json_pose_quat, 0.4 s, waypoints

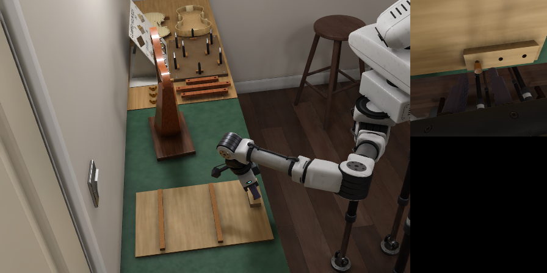R 668 -5 65, -34 4 -94, -13 -99 0, 32. Camera 1132 997 1166, -23 -75 -62, -94 34 -7
{"arm": {"position": [0.668, -0.005, 0.065], "rotation": [0.011, -0.983, 0.064, 0.172], "gripper": 0.032}}

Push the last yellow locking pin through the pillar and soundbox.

{"arm": {"position": [0.668, -0.006, 0.051], "rotation": [0.012, -0.983, 0.064, 0.172]}}
